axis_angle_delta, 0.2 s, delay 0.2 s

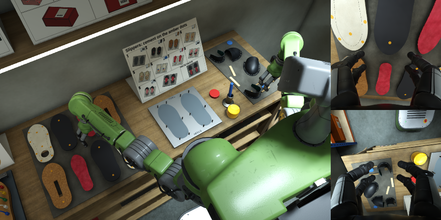R 426 -385 182, 0 0 -100, 0 100 0, 53, tips 18 -34 146, 18 35 146, -18 34 147, -18 -34 147. L 579 433 74, 0 0 -100, -20 98 0, 97, tips 18 57 147, 18 -57 147, -18 -56 147, -18 56 147. Base. Camera -94 390 1192, 50 -23 -84, -42 -91 0

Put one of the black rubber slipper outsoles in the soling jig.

right position: 0.1 0.2 0.0; rotation: -0.44 0.88 0.18 0.1; gripper: 5.2; thumb: 0.0 -0.1 0.0; index: 0.0 0.0 0.0; middle: 0.0 0.0 0.0; ring: 0.0 -0.1 0.0
left position: 0.1 0.2 -0.1; gripper: 9.8; thumb: 0.0 0.0 0.0; index: 0.0 0.0 0.0; middle: 0.0 0.0 0.0; ring: 0.0 0.0 0.0
base: 2.9 10.4 -3.0
